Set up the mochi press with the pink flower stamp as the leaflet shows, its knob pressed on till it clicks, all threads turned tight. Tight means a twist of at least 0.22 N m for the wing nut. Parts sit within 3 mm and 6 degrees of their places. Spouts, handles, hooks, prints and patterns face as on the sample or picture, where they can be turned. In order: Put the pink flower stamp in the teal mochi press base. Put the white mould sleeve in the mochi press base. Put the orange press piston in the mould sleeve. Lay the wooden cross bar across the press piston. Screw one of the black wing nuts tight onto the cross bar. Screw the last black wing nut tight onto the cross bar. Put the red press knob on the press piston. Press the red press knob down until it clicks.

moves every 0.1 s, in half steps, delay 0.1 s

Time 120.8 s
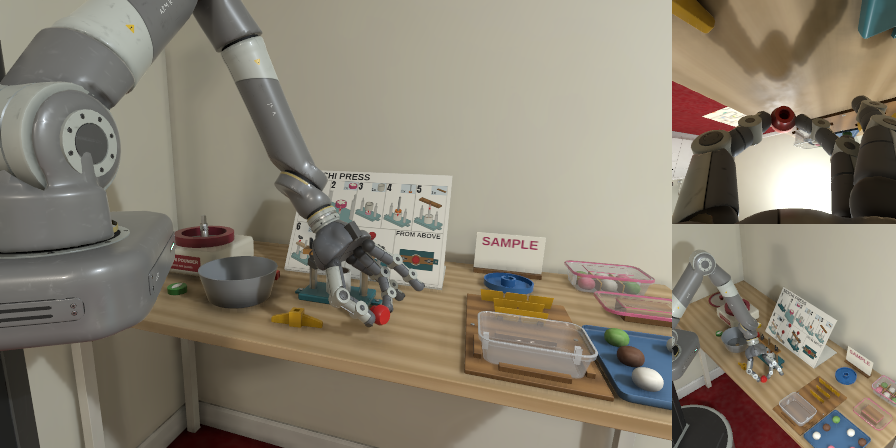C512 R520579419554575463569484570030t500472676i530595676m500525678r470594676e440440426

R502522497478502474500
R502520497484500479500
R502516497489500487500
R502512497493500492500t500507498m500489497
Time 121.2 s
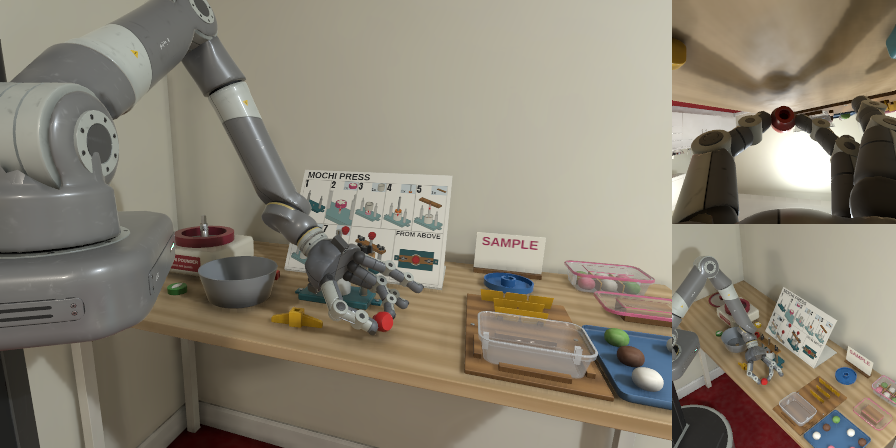C512 R521583419566557452568481571030t500472676i530595676m500525678r470594676e431456440

Rt500504499m500494498
Ri500503499r500504498
R498500499i500505498r500506497
Ri500506497r500506497
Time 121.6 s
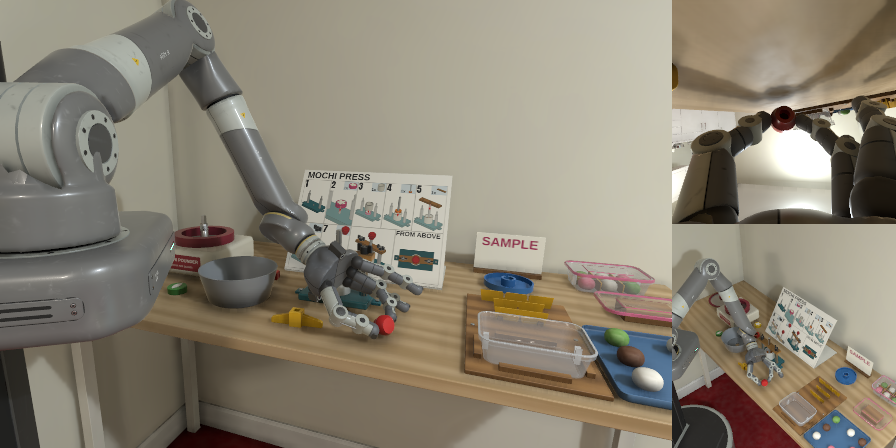C512 R522584418569553450567481572031t500472676i530595676m500526678r470595676e429460443

R500502500i500505498r500505498
R499506502498502499500
R499510502497502498500
R499510502
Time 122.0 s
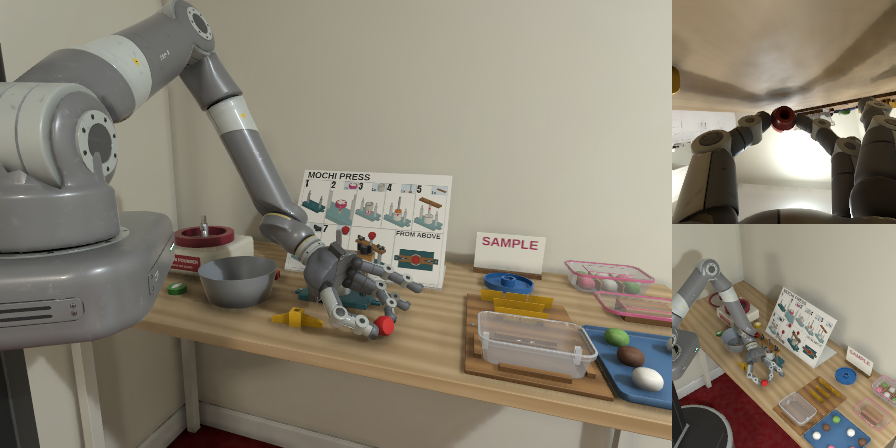C512 R521585419568553450567481572031t500472676i530602673m500526678r470602673e429461443

R498508503499500497500
hold
R499502502i500501499r500501499
Ri500500499m500492498r500499500
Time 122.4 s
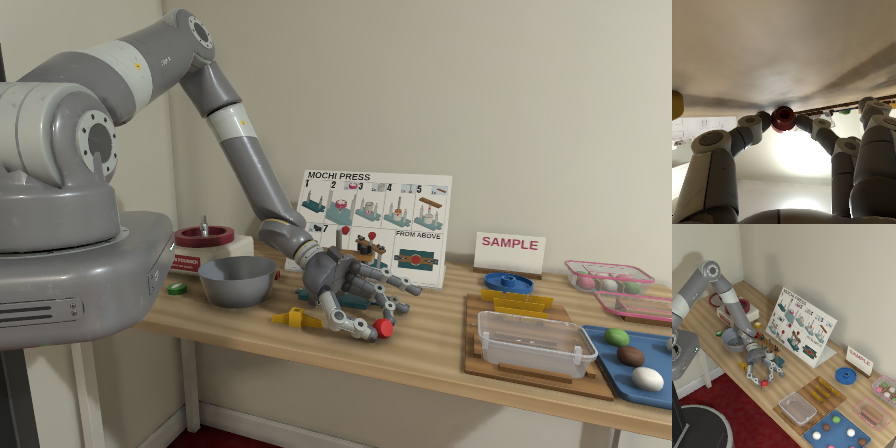C512 R521586419569551449567481572031t500472676i530602673m500526678r470602673e429463445

Rt500505499i500499500m500491498r500497501
R500502500t500506498i500495502m500489497r500495502
Rt500505499i500496502m500491498r500497502
Rt500502499i500499500m500497499r500501500
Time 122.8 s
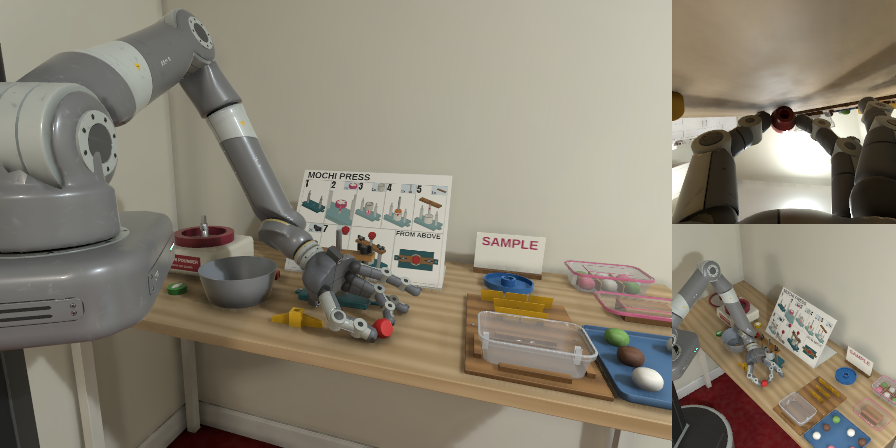C512 R521586419569551449567481572031t500472676i530601673m500525678r470600674e429464445

Rt500499500i500503499m500501500r500503499
Rt500497500m500502500
Rt500496500m500503500
Rt500495500m500504500r500501499
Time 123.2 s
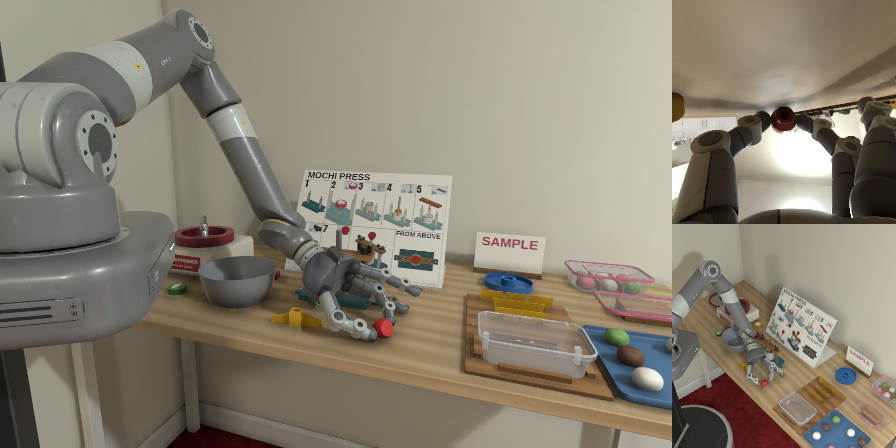C512 R521587419569551449567481572034t500471676i530601673m500527678r470600674e429464445

Rt500492501i500511493m500507500r500512493
Rt500491501i500516490m500505500r500516490
Rt500491501i500516489r500518488
Ri500513490r500513490
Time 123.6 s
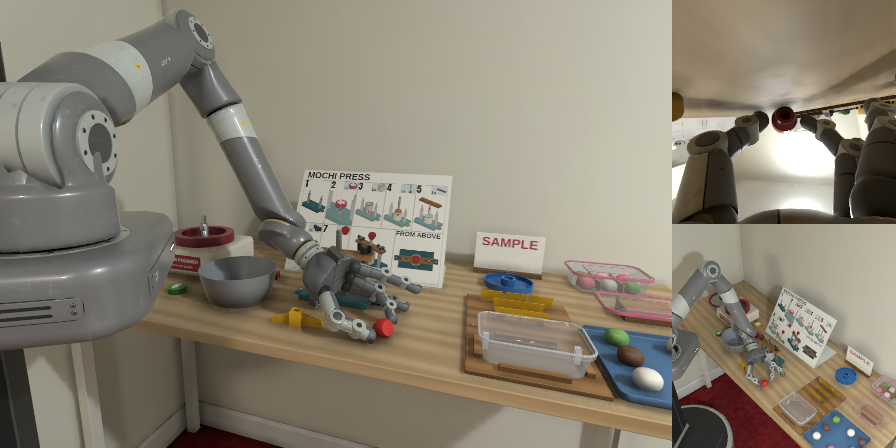C512 R521587419569551449567481572043t500467675i530610668m500533678r470610668e429464445

Rt500493501i500508493r500509493
Rt500493501i500506495
Rr500503497
Rr500501499
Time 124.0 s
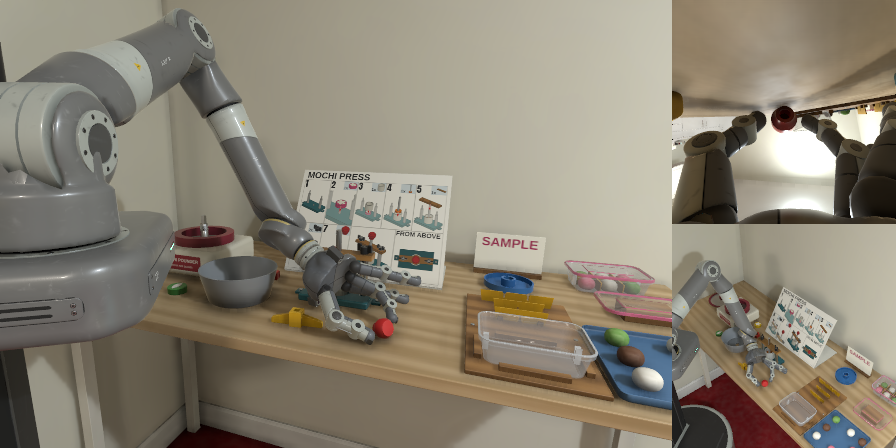C512 R521586419569551449567481572047t500464675i530623659m500534678r470624658e429463445

Rt500494501
R501502498502502501500t500491501m500503500r500504497
R502500497502500504500
R502498497506500506500t500491501r500502498
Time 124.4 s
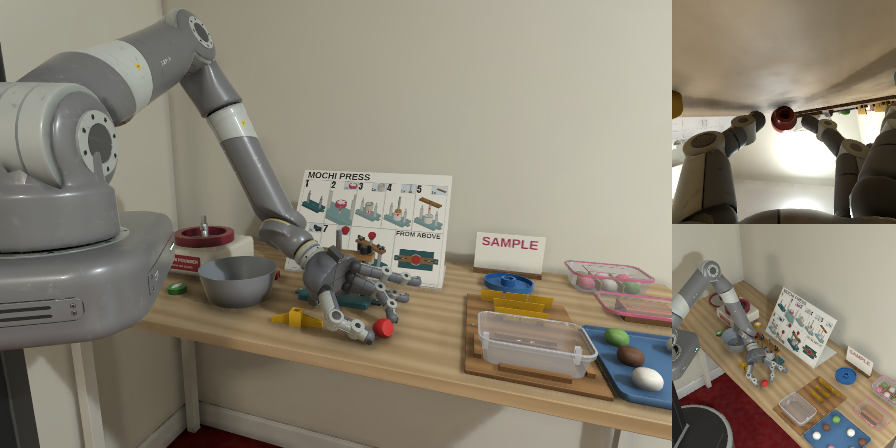C512 R521586419569551449567482572049t500462676i530624657m500534678r470623659e429463445

R503494495512500512500
R506492494518498517500
R509492492522498522500t500498500
R508492493523498527500t500504500
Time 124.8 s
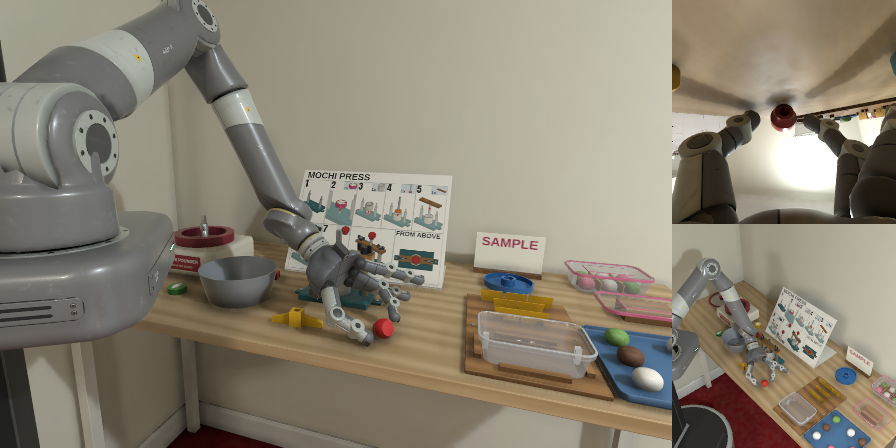C512 R522585419564561453568482571058t500455676i530624657m500537678r470625657e433456440

R507494492525498528500t500506500
R506494494527498529500
R505496496527498529500
R506496494527498529500
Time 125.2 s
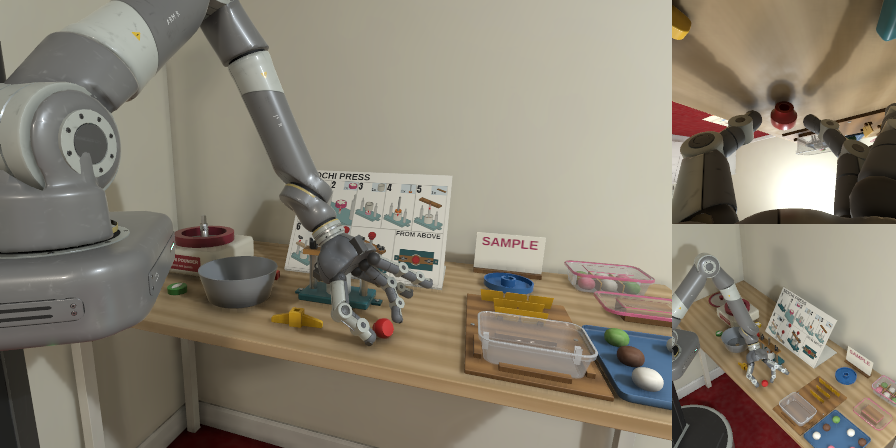C512 R523585418550580468571484569055t500459676i530624657m500537678r470625657e446441426

R505496496524496526500e565460415
R505496496521496524500e557470422
R502498497519498523500e558478425
R505500496520500521500
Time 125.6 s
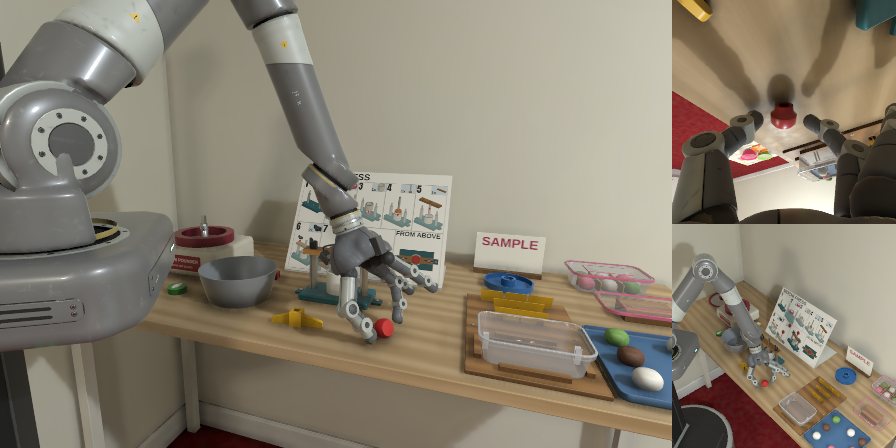C512 R523584417534593484572486568053t500460677i530624657m500537678r470625657e460432409

R505500496518498520500e556490424
R502500497517498519500
R501500498517498519500e552498422
R505500496518498520500e551504421
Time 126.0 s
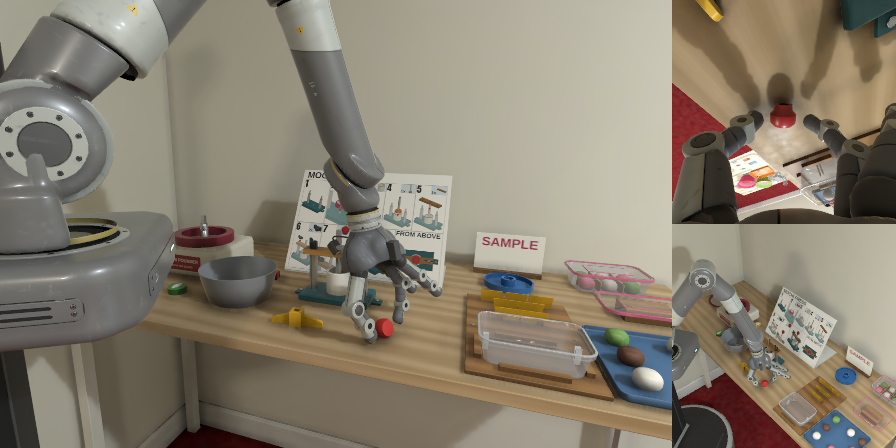C512 R524584417520598497573487567053t500460677i530624657m500537678r470625657e471429393

R505502496520498521500
R502502497520498521500e550514418
R502500497520498521500e547518423
R502502497523498525500e549526420
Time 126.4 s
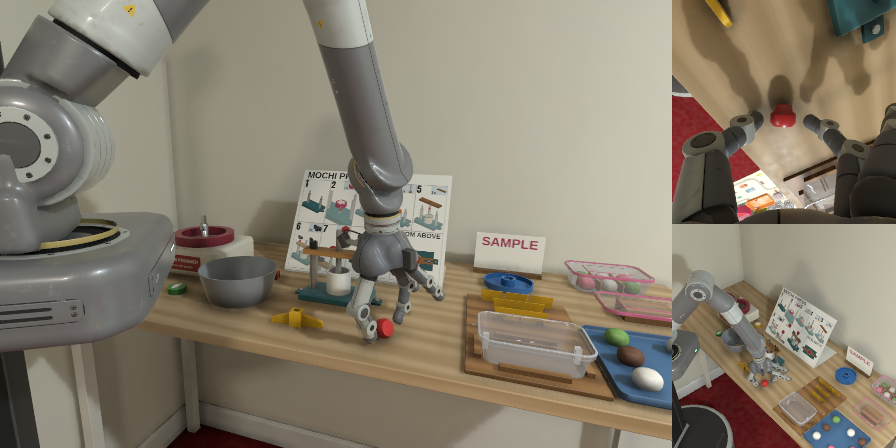C512 R524584416506599511573488567053t500460677i530624657m500537678r470625657e482431376

R503504495525498528500
R505504496528498528500
R504504498528498528500
R502504497529496531500
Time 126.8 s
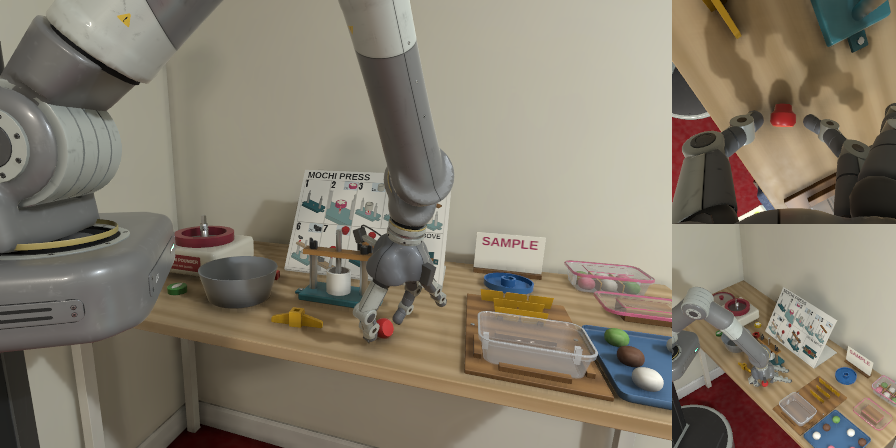C512 R525584416488595528574490567053t500460677i530624657m500537678r470625657e492437358

R502504497530496529500
R505506496530498529500
R504508498530498529500
R502510497526498527500
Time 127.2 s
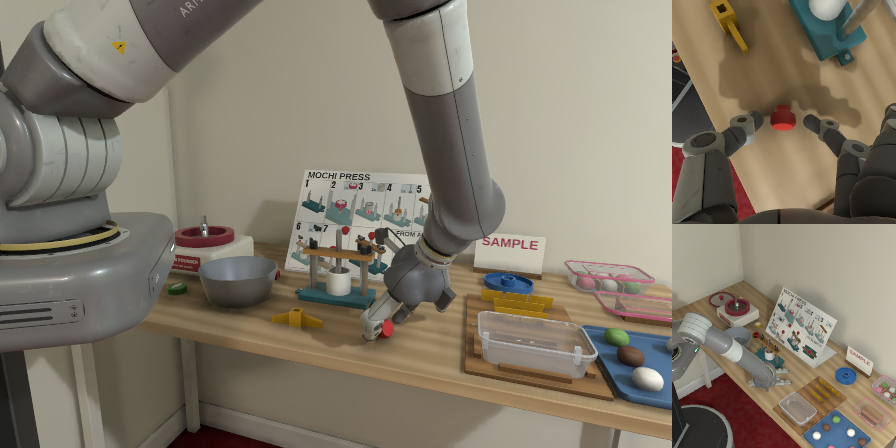C512 R525585416468583546574492567053t500460677i530624657m500537678r470625657e502452340

R502510497522498522500
R501508498518498517500
R500508500512500512500
R500506500508500507500
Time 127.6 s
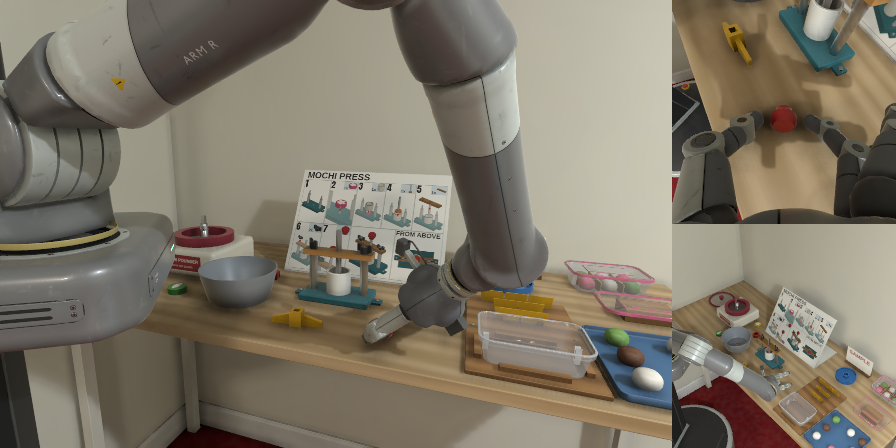C512 R526586415454567558574493567053t500460677i530624657m500537678r470625657e508467331

R500502500502500504500
hold
hold
hold
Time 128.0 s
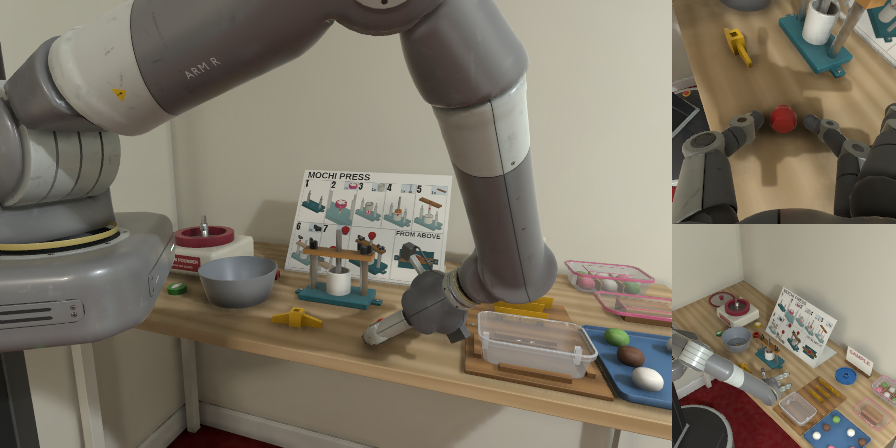C512 R526587415452564560574493567053t500460677i530624657m500537678r470625657e509470329

R497500501t500510500m500491500
R496500502t500513500m500487500
Rt500513500m500487500
Rt500504499m500496499r500499501
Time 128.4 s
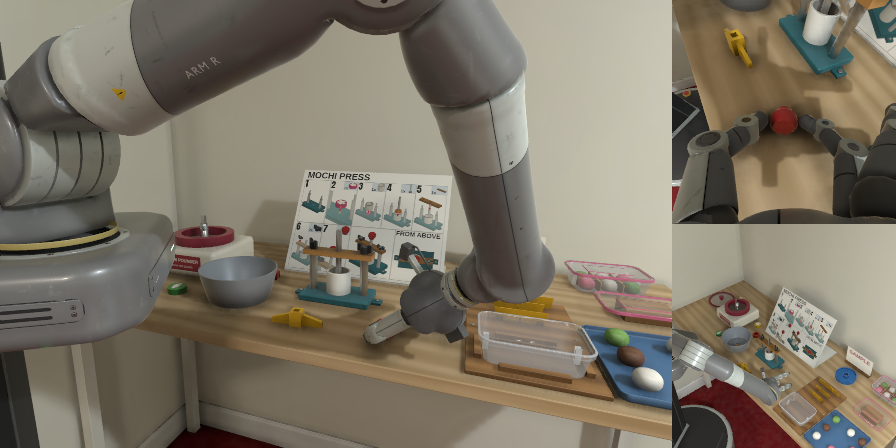C512 R525587416452564560574493567037t500468677i530624657m500528678r470625657e509470329

Rt500507498i500496503m500490497r500496504
Rt500511496i500493506m500483494r500493506
Rt500514495i500493506m500480493r500493506
Rt500513496i500492506r500492506
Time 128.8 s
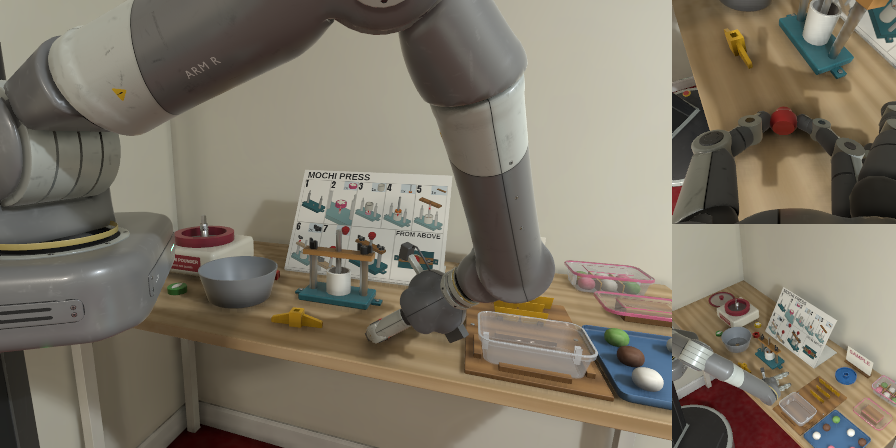C512 R525587416452564560574493567030t500472676i530620661m500525678r470620661e509470329

Rt500513496i500492506r500492506
Ri500492506r500492506
R499494502i500492505r500492505
R499486502i500492505r500492505
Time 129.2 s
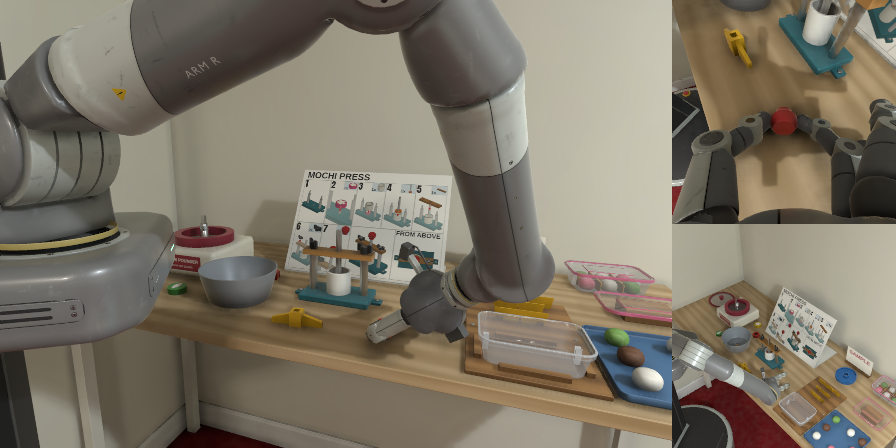C512 R525587416452564560574493567030t500472676i530611668m500525678r470613667e509470329

R497472505500498496500i500492505r500492505
R494456510499496490500i500492504r500492505
R489442519498492483500
R484434528498488476500
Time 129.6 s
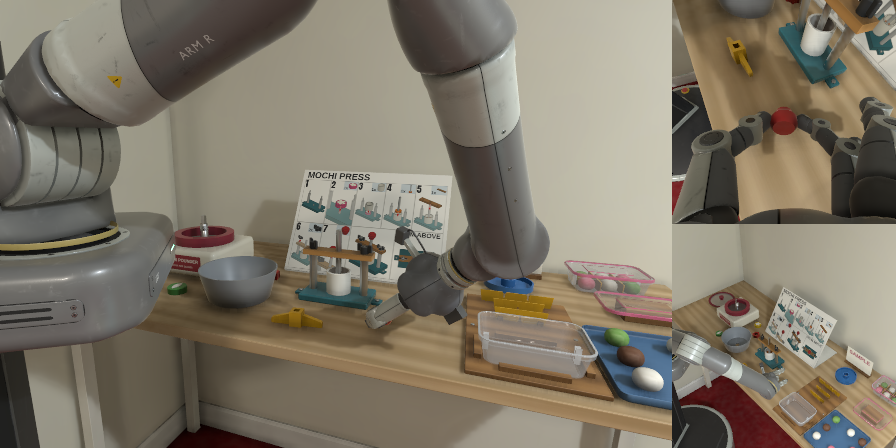C512 R524579417454567559572490568030t500472676i530601674m500525678r470603673e506464330

R481434537496486467500i500495502r500498501
R477438544494482462500
R475446548493480461500
R475452548492478463500
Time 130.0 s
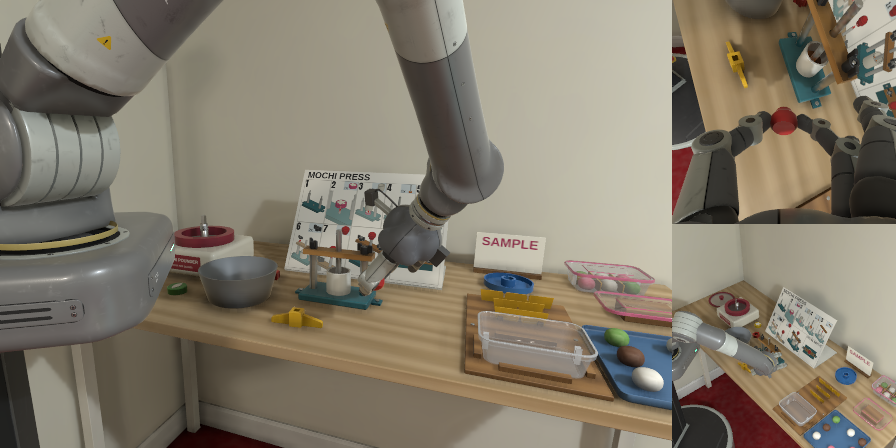C512 R520565426467579551559475577030t500472676i530596676m500525678r470600675e496445336

R475454548489478463500
R475458548489478463500r500499500
R474460549487476462500
R474460549484476463500
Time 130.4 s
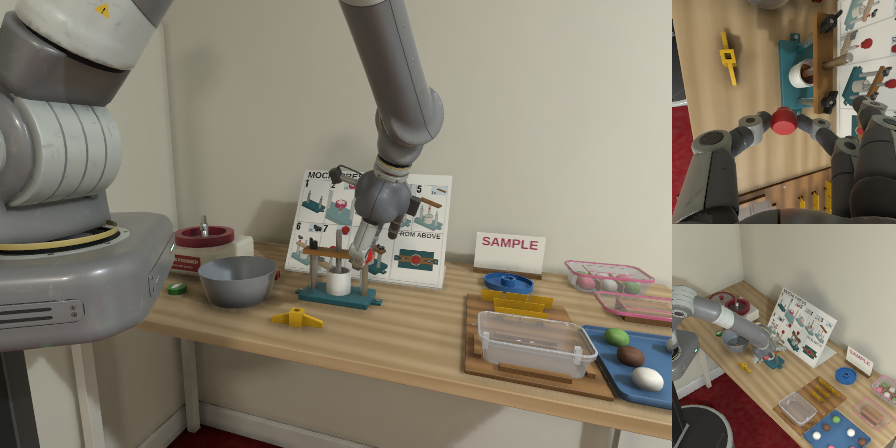C512 R515556436483590540536468588030t500472676i530595676m500525678r470599675e483430348

R474462549482476467500r500497501
R475464550481476468500
R475466550481474468500
R474466552479474469500
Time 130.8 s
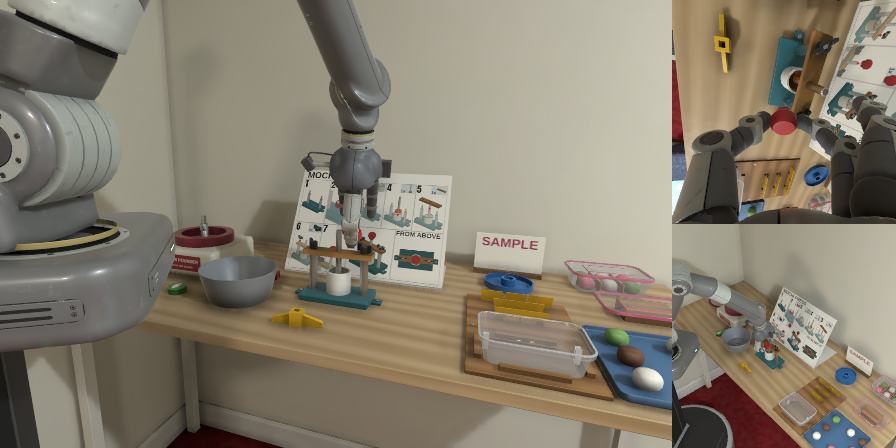C512 R510548447501597526511474596030t500472676i530595676m500525678r470596676e467420364

R474470552478476471500
R475476550478476471500
R478488542480478475500
R483496534482484480500
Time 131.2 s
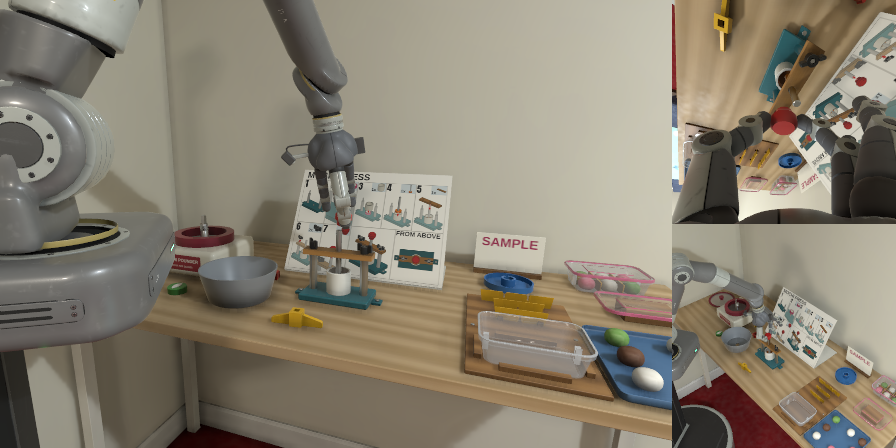C512 R504542458519597512488490599030t500472676i530595676m500525678r470596676e457417376

R489506523486488487500
R494510515493492492500
R497506505
hold
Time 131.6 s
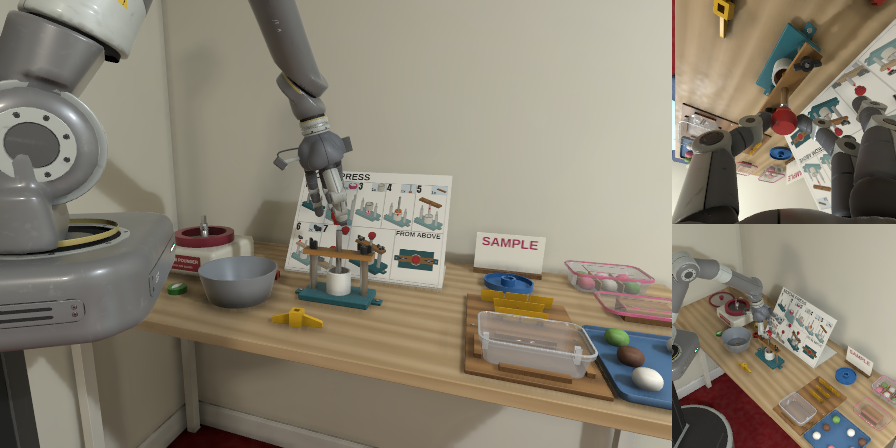C512 R502543462527596506480500598030t500472676i530595676m500525678r470596676e457419383

hold
hold
R500502500
R498508499502500501500
R499510497504500500500
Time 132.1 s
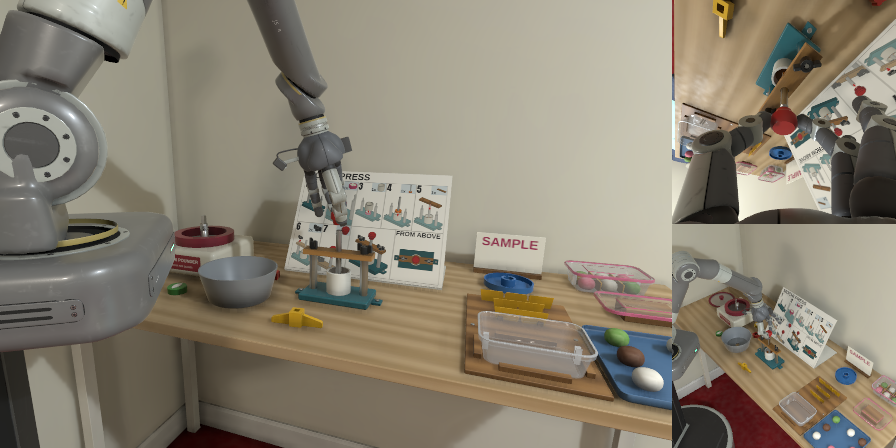C512 R502543462528596506480500598030t500472676i530595676m500525678r470596676e457419383

R501510498
R500508500
R500510500
R500510500
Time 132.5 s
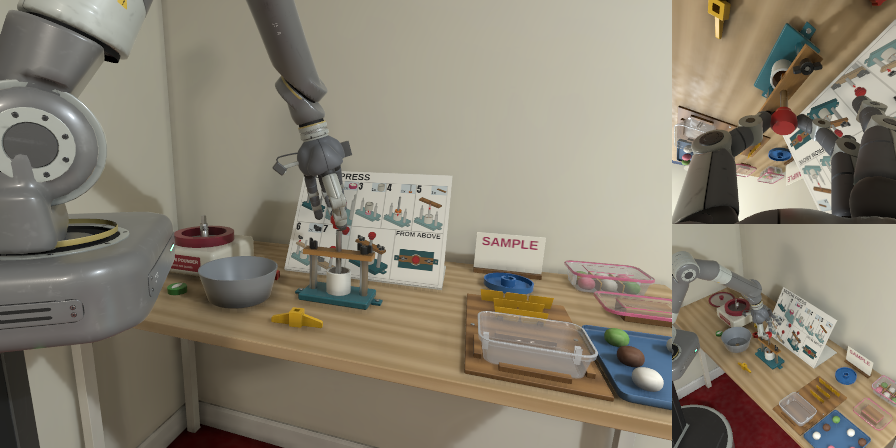C512 R502546462527596508480498598030t500472676i530595676m500525678r470596676e457419383

R500508500
R500508500
R500506500
R498506499
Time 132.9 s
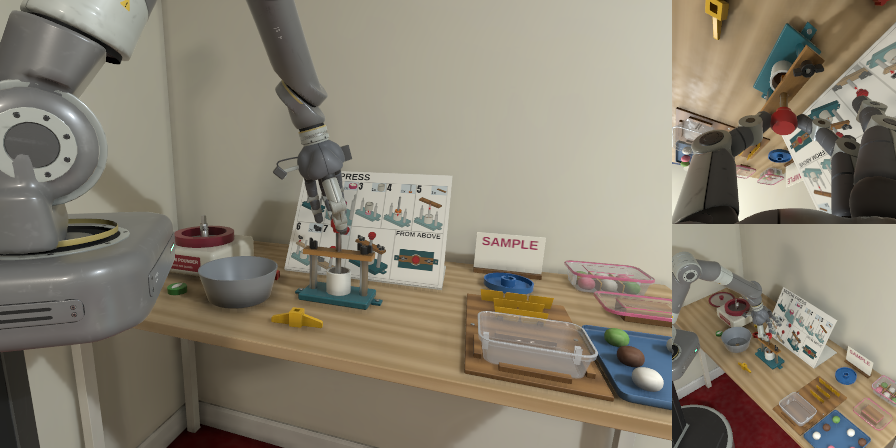C512 R502548462527596508480498598030t500472676i530595676m500525678r470596676e458420384

R498504499
R500504500
hold
hold
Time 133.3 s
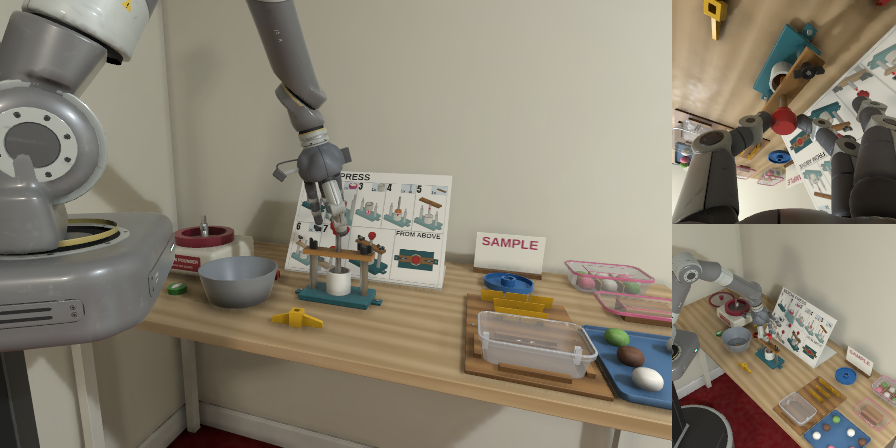C512 R502549462527596508480498598030t500472676i530595676m500525678r470596676e459420385

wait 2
R500502500
R500504500
R500504500
R500506500
R498508499
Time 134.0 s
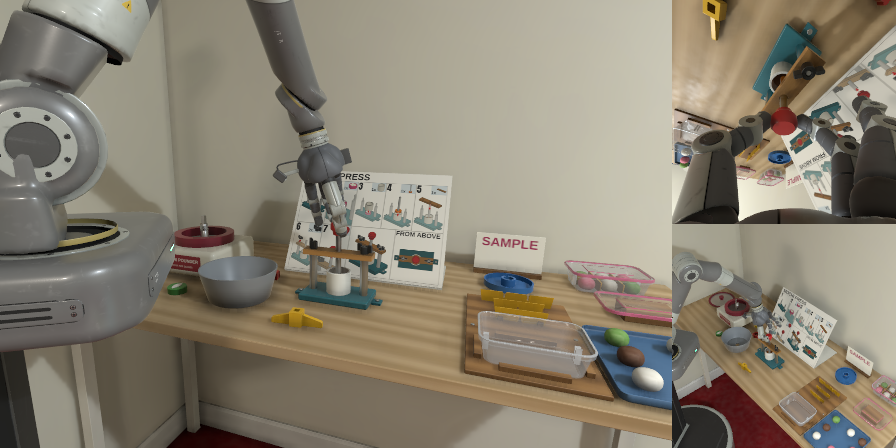C512 R502549462528596508480498598030t500472675i530595676m500525678r470596676e459420385

R500500500
hold
hold
hold
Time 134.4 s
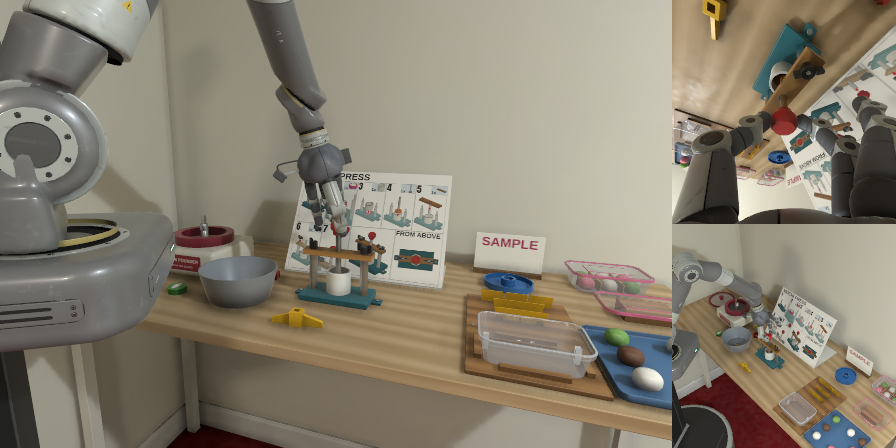C512 R502549462527596508480498598030t500472675i530595676m500525678r470596676e459420385

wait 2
Rt500509498m500486496r500499500
Rt500502499m500496499
Rt500499500m500501500r500501500
Rt500498500m500502500r500501500
Rt500497500m500503500
Rt500495500i500502499m500504500r500501499
Rt500491500i500515492m500508500r500515492
Rt500493500i500517491r500519489
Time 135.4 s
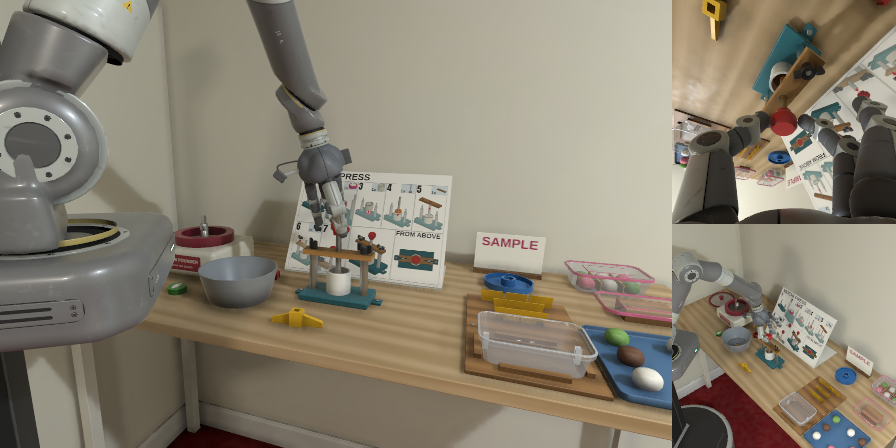C512 R502549462527596508480498598038t500468676i530596676m500530678r470596675e459420385

Ri500516490r500519488
Ri500516489r500515489
Ri500513490r500511491
Ri500510492r500508494
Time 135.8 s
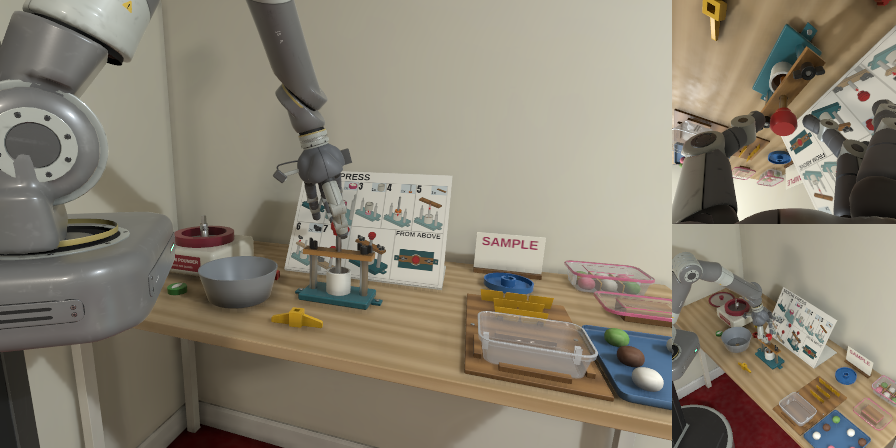C512 R502549462527596508480498598050t500462676i530618663m500536678r470619662e459420385

hold
Ri500505496r500502498
Ri500503497
R498498499i500505496
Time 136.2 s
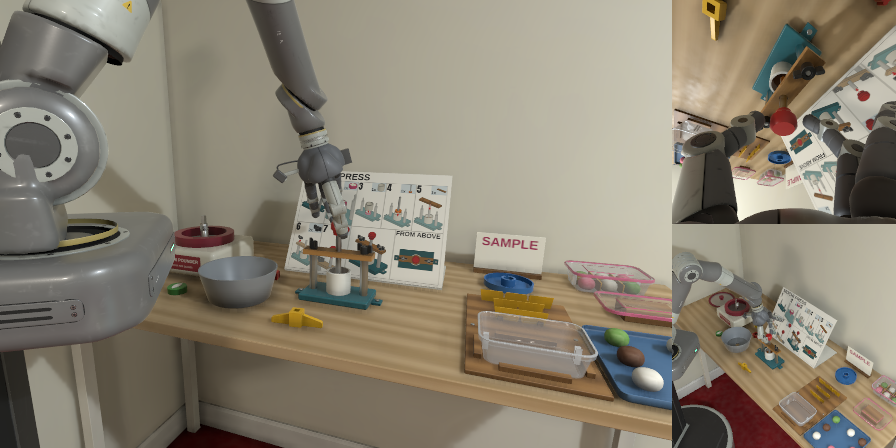C512 R502549462527596508480498598050t500462676i530622659m500536678r470624657e459420385

R498490499499498502500i500502498
R500480500500498504500i500501499
R503468499499500506500
R502462501498502508500
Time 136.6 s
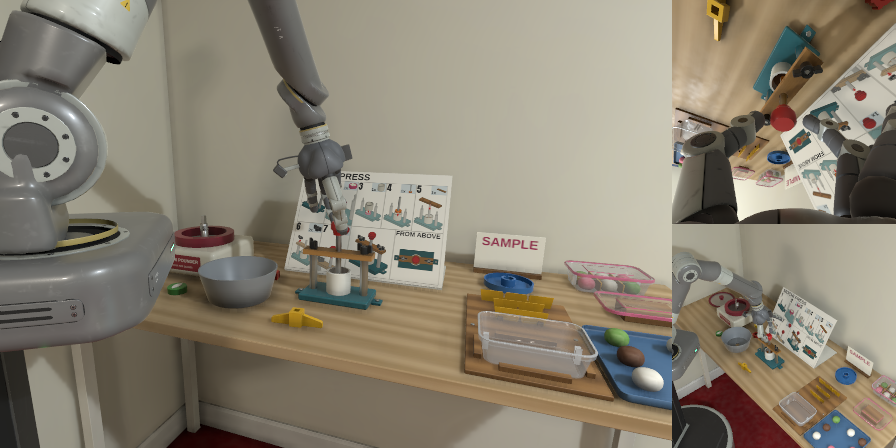C512 R502546462525596507479498598050t500462676i530625657m500536678r470624657e459420384

R498470511497500510500
R499480522496500511500
R498492531495500513500
R497500537494500515500
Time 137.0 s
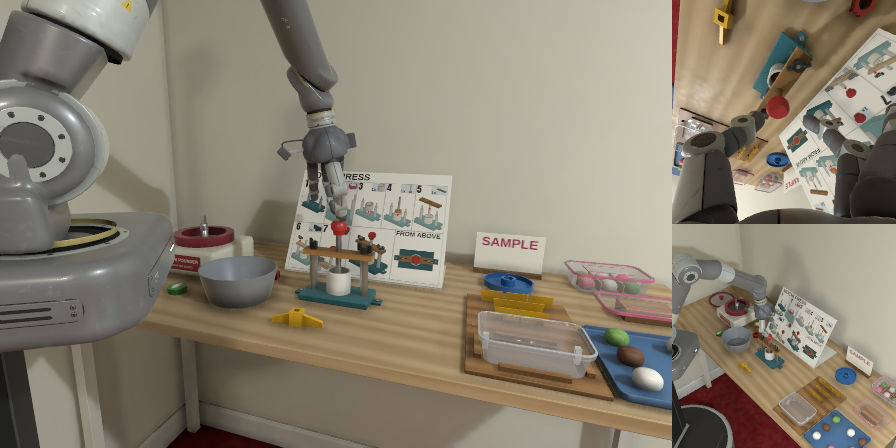C512 R502540466518598505480499598051t500462676i530624657m500536678r470624657e460420383

R495504536495500513500
R497504529497500510500
R498504515499500506500
R500506504
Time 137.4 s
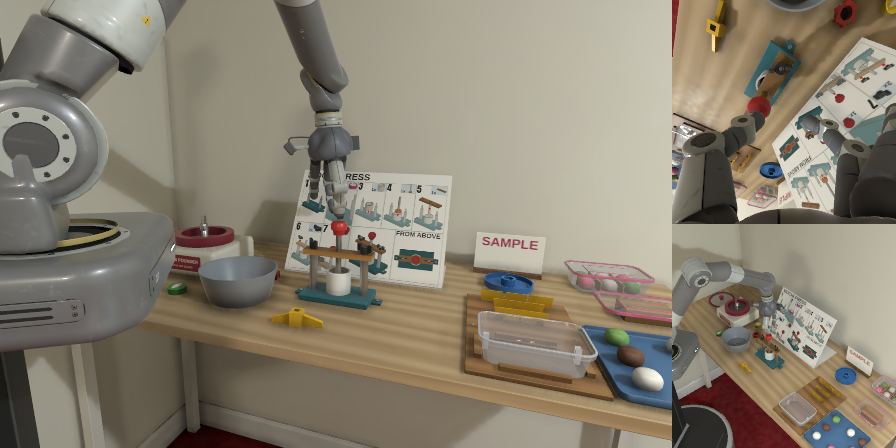C512 R501541472509600501479501598051t500462676i530624657m500536678r470624657e467425389

hold
hold
hold
R500504500
R500508500
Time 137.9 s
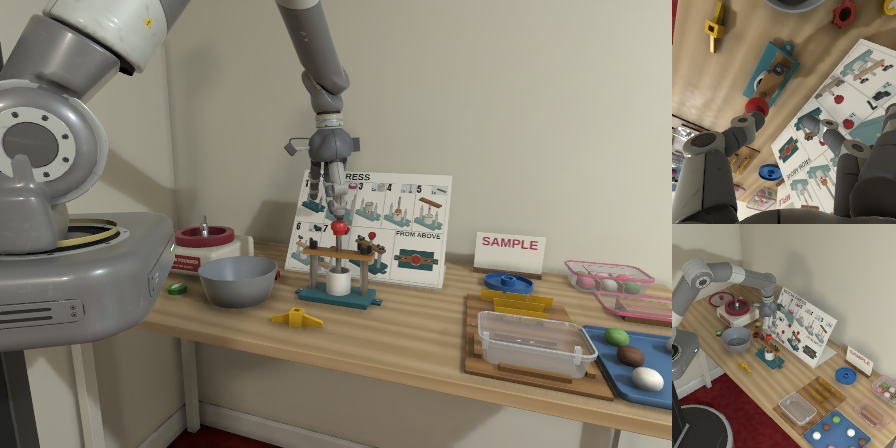C512 R501542473509600501479501598051t500462676i530624657m500536678r470624657e468426389

R498510499
R498516499
R500522500502500501500
R502526501
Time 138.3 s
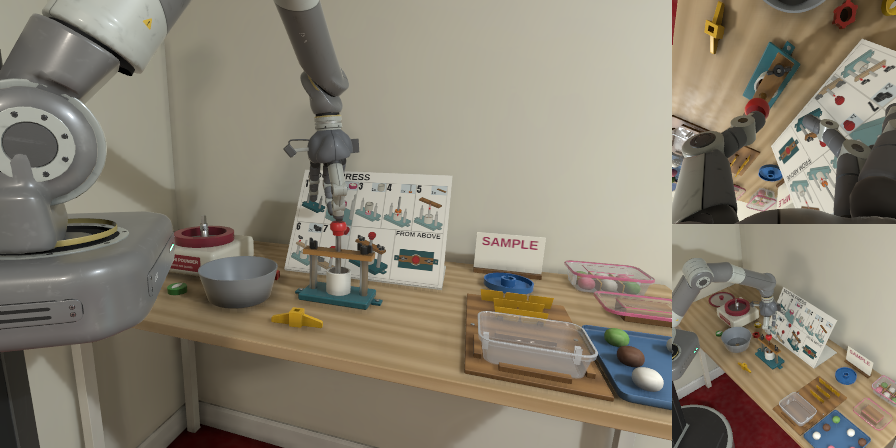C512 R500543473509600500480501598050t500463675i530624657m500536678r470624657e468426390

R503530499t500499502
R501536498
R500538500
R502542501
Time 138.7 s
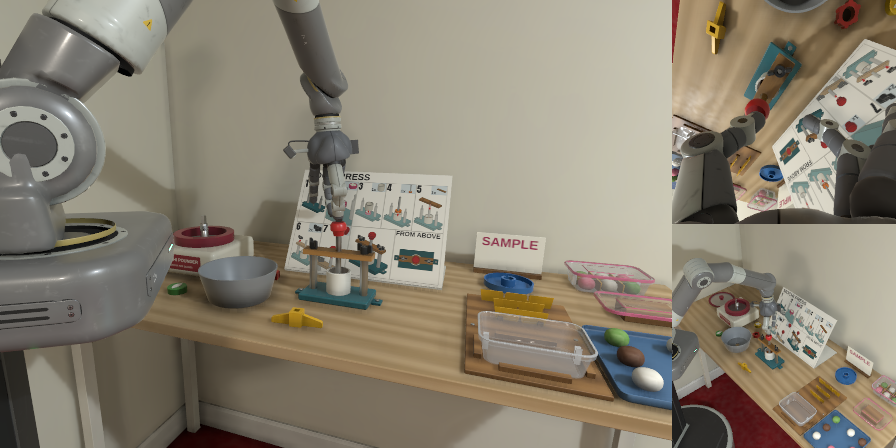C512 R500543473509600499480503598050t500463674i530624657m500536678r470624657e468427391

R502542501508500502500t500499503
hold
Rt500498504
hold
